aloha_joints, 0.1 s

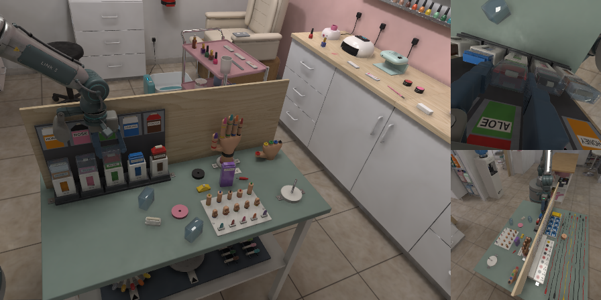R joints 21 26 107 3 47 -73, 518 -175 173, 1 3 -100, -78 63 1, 58. Torso joints 157. Base. Camera -51 -821 878, 73 28 -63, 44 -89 12
[0.360, 0.457, 1.865, 0.048, 0.816, -1.281, 0.64, 0.157, 0.000, 0.000, 0.000]

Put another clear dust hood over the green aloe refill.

[0.361, 0.479, 1.877, 0.050, 0.781, -1.284, 0.60, 0.157, 0.000, 0.000, 0.000]
